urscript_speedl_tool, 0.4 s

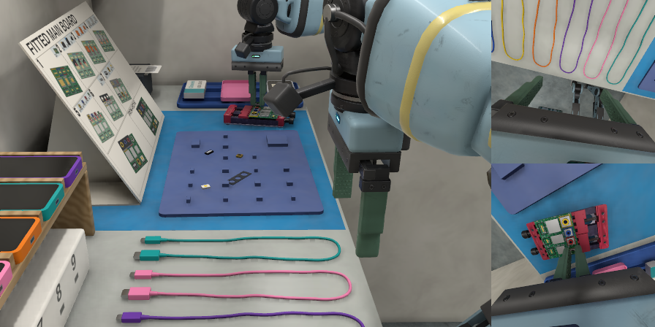R 28 383 1204, 1 100 0, -99 1 17, 10. L 114 284 501, 0 100 0, -4 0 100, 110. Base. Camera 426, 0 41 91, 100 0 0

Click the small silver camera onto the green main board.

speedl(in_tool([-0.001, -0.001, 0.010, 0.00, 0.00, 0.00]), a=5) # right
rq_move(234) # right
speedl(in_tool([0.000, 0.000, 0.000, 0.00, 0.00, 0.00]), a=5) # left
rq_move(0) # left
set_base([0.000, 0.000, 0.000])
